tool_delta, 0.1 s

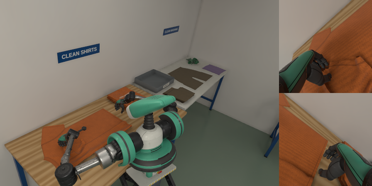R -56 1045 1418, -1 100 0, -78 -1 63, 42, tips 15 18 125, 21 75 125, 4 75 125, -12 76 122, -28 78 109. L -401 1144 1064, -1 100 0, 77 0 -64, 25, tips 15 -26 124, 21 -66 126, 4 -66 125, -12 -67 122, -28 -70 109. Base. Camera 1964, 6 51 86, 99 -11 0

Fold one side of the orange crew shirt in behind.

R500500500500500500501t500499500i500501500m500500500r500500500l500500500 L500504500499499500491t500497500i500506500m500505500r500505500l500505500 B500500500
